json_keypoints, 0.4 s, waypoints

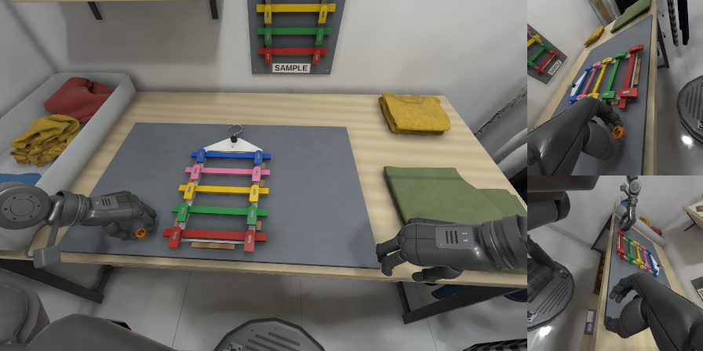R 298 -158 105, 0 0 -100, 7 100 0, 32, tips 15 23 125, 24 70 126, 6 71 126, -10 40 66, -21 39 60. L 244 382 34, 0 0 -100, -78 62 0, 16, tips 15 -30 124, 24 -61 126, 6 -61 125, -10 -40 63, -21 -39 57. Base. Head 18 47. Camera 105 25 532, 60 21 -78, 30 -95 -2
{"right": {"points": [297.6, -158.3, 225.1, 296.0, -184.3, 105.1, 299.6, -132.2, 105.1], "thumb": [14.5, 23.3, 125.0], "index": [23.8, 70.1, 125.6], "middle": [6.1, 70.8, 125.6], "ring": [-9.8, 40.0, 65.9], "little": [-21.0, 38.8, 59.6]}, "left": {"points": [243.9, 381.6, 154.2, 229.8, 392.9, 34.2, 258.1, 370.5, 34.2], "thumb": [14.9, -29.9, 124.0], "index": [24.2, -61.2, 125.8], "middle": [5.7, -60.8, 125.1], "ring": [-9.9, -40.4, 63.2], "little": [-20.9, -39.3, 57.2]}, "base": [0.0, 0.0, 0.000], "head": [0.310, 0.813]}

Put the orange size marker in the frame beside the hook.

{"right": {"points": [297.4, -158.8, 225.1, 295.8, -184.8, 105.1, 299.3, -132.5, 105.2], "thumb": [14.6, 23.0, 125.0], "index": [23.7, 69.6, 125.6], "middle": [6.1, 71.5, 125.7], "ring": [-9.9, 40.1, 65.8], "little": [-20.8, 38.7, 59.7]}, "left": {"points": [280.8, 371.3, 187.2, 271.2, 375.8, 67.2, 290.7, 366.8, 67.2], "thumb": [16.5, -47.3, 118.7], "index": [21.9, -51.1, 122.8], "middle": [5.5, -53.4, 122.3], "ring": [-9.9, -40.5, 59.3], "little": [-20.9, -39.8, 54.4]}, "base": [0.0, 0.1, 0.000], "head": [0.308, 0.813]}
